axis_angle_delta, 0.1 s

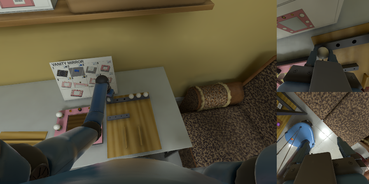R 32 -511 117, 0 0 -100, -40 -92 0, 94. L 562 243 49, 0 0 -100, -23 -97 0, 37. Base. Camera 100 3 884, 54 3 -84, 5 -100 0

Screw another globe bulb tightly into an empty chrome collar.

right position: 0.0 0.0 0.0
left position: 0.0 0.0 0.1; gripper: 2.7
base: 0.0 0.0 0.0
